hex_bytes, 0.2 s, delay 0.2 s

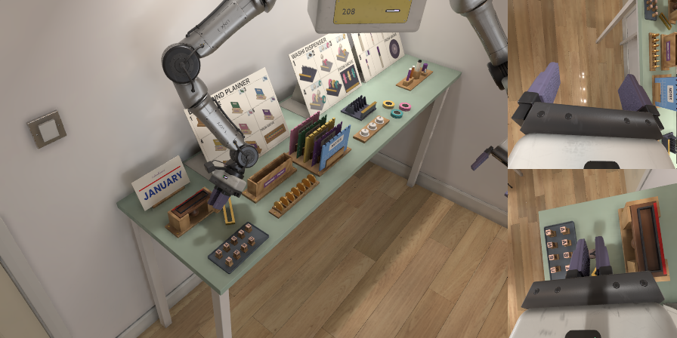R -114 904 878, -49 67 -55, -75 0 67, 13. L 630 725 798, -66 68 -32, -58 -19 79, 94. Camera 1024, 0 66 75, 100 0 0

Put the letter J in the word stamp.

8BD9CA8AB800800800FFF800800800800800800000
